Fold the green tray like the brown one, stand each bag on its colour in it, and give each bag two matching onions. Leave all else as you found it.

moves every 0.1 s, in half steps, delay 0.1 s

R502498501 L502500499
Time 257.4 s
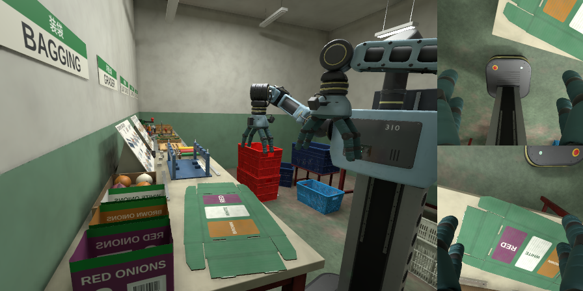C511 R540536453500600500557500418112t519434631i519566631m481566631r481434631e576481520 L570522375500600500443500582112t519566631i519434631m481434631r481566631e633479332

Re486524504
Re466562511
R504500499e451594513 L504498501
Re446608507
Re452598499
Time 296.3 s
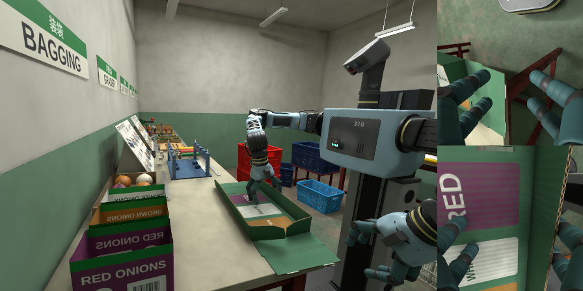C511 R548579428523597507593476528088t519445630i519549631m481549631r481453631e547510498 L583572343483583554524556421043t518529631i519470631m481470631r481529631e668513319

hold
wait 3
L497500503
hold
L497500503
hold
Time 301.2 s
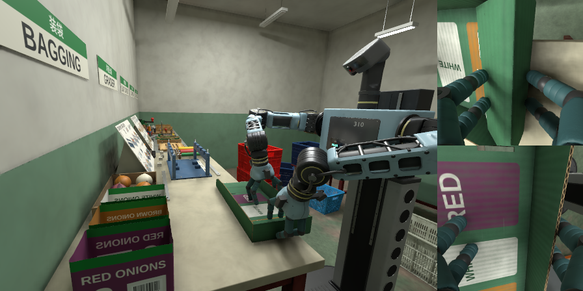C511 R547579428523597507593476528088t519445630i519549631m481549631r481452631e547510498 L548578378489592538526539412041t518525631i519468631m481469631r481525631e621505327

L498508508437500480500t500499500i500502500r500499500
L499508504431500478500t500494498i500510498m500510498r500491497e416448582
L499506502429500478500r500492498e417452593
L501502498431498480500m500508499
L501500496438498482500t500496499r500493498
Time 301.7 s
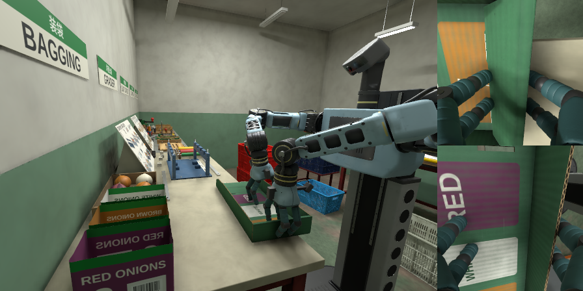C511 R547579428523597507593476528088t519445630i519549631m481549631r481452631e547510498 L548580378502600497528497404032t518522630i519474630m481474630r481521630e607496339

L501498496448500485500t500496499i500505499m500505499r500493498
L502498494462500489500t500493499i500510498m500510498r500490497
L502498494i500511498m500512498r500491498
L502498494t500493498i500513497m500513497r500490497
L502498494i500513497m500514497r500489497
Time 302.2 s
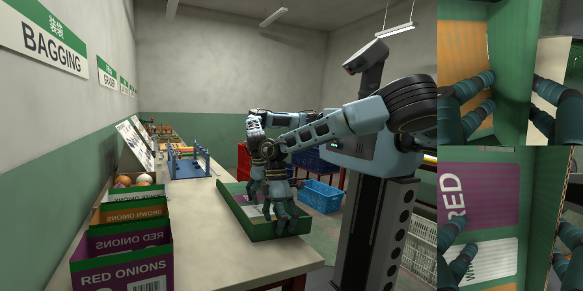C511 R547579428523597507593476528088t519445630i519549631m481549631r481452631e547510498 L548579377510594468527467410023t518517630i519477630m481477630r481516630e598493353

L502498494t500493498i500514497m500514496r500488496
L502500494t500492497i500515495m500516495r500487494
Lt500492497i500516495m500517494r500486494
Lt500491497i500518494m500519494r500485494
Lt500491496i500519493m500520493r500484493
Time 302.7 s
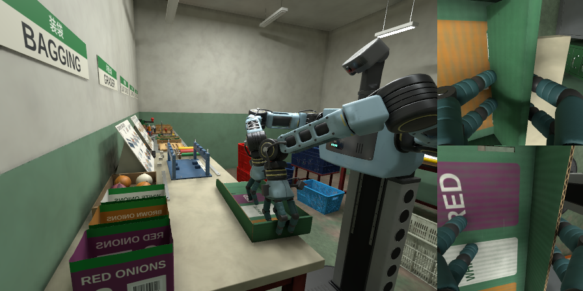C511 R547579428523597507593476528088t519445630i519549631m481549631r481452631e547510498 L548579377509594468527466410021t518515629i519478630m481478630r481515630e598493354

Lt500490496i500520493m500521493r500483492
Li500519493m500520492r500483492
Lt500490496m500519492r500483491
Li500515494r500483491
Lt500491496r500482491
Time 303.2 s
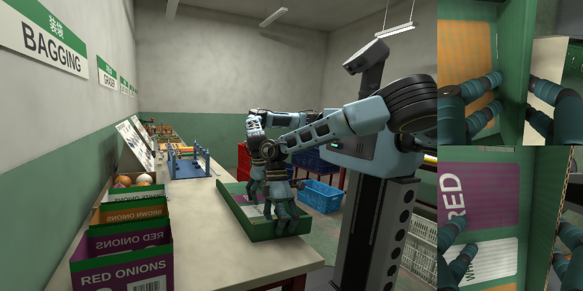C511 R547579428523597507593476528088t519445630i519549631m481549631r481452631e547510498 L548579376510594467528466410008t518511628i519487628m481487628r481510628e598493353

Lt500487495i500516493m500517493r500478489
L499500504498500499500t500489496i500513495m500514494r500481491
L499506502494500498500t500492498i500509497m500510497r500486494
L499510502491500495500t500495498i500506498m500507498r500489495e488516513
L499514504489500495500t500496499i500504499m500505499r500491496e486524513
L499516502t500497499i500502500m500504499r500492497
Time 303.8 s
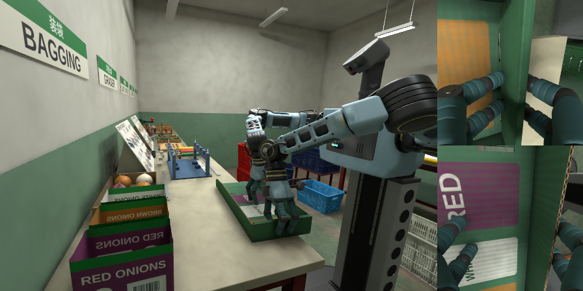C511 R547579428523597507593476528088t519445630i519549631m481549631r481452631e547510498 L548579376510593465527463411006t518510629i519488628m481488628r481509629e597494354

Lt500497499i500501500m500502500r500493497
L502512501506500502500i500499501m500501500r500493497
L502510499519500506500t500497499m500500501r500494498
L502508499531500509500i500498501m500499501
L503506497540502512500
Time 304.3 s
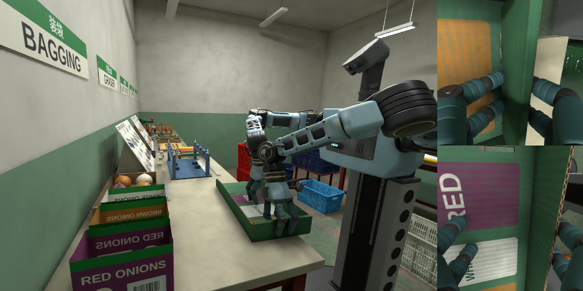C511 R547579428523597507593476528088t519445630i519549631m481549631r481452631e547510498 L548581376511593465527463411008t518511629i519487629m481488628r481511629e597496354

L502506499537502510500r500495498
L500504500525500507500t500498499
Lt500497500i500502500m500503500r500494498
L499502502506500502500i500504499m500502500
hold
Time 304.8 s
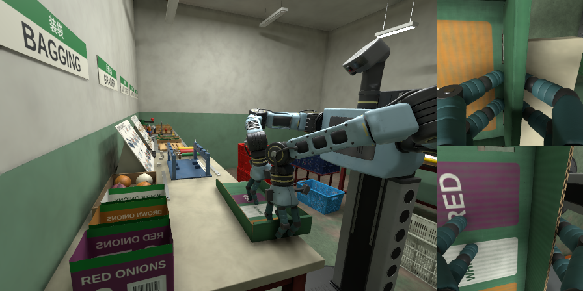C511 R547579428523597507593476528088t519445630i519549631m481549631r481452631e547510498 L548582376505599484529483406008t518510629i519486629m481487629r481510629e603497344

Lt500497499
Lt500498499i500502499m500501500r500496499
L499498502504500501500t500499500i500501500r500499500
L499492502508500502500t500501500i500499500m500499500r500501500
L502484501513500504500t500503500i500497500m500497500r500503500
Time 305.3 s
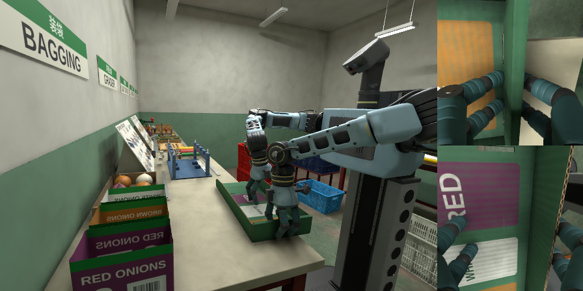C511 R547579428523597507593476528088t519445630i519549631m481549631r481452631e547510498 L548581376504599487529486405008t518511630i519487629m481486630r481510629e604497343

R505510504 L502472501519500506500t500505500i500495500m500495500r500505500
R505492504 L502460501521500506500t500520501i500482501m500482501r500520501
R507468504 L499450502519500507500t500528502i500471502m500471502r500530502
R507430506502504494500 L499442504513500504500t500537500i500462501m500462501r500538501e523480486
R499398512502512499500t499500500i500503500m500503500r500498500 L500438508t500535500i500464501m500467501r500536501e513474498
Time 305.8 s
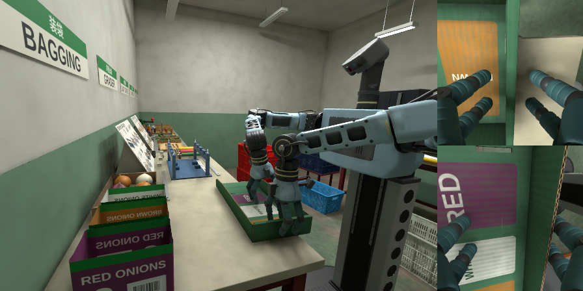C511 R548577428525597508592474528083t519449631i519549631m481548631r481450631e547510498 L548575376501600498529498404053t518534632i519466631m481465632r481532632e609497338

R470400525502538507500 L494442527t500523500m500478500
R433424537504566516500t500499500e508454544 L487456552t500512500i500486499m500486499r500516499
R394452549505596524500 L476474585t500505499
R371470557508616531500 L468490605r500504499
R359482564508622529500 L469512610
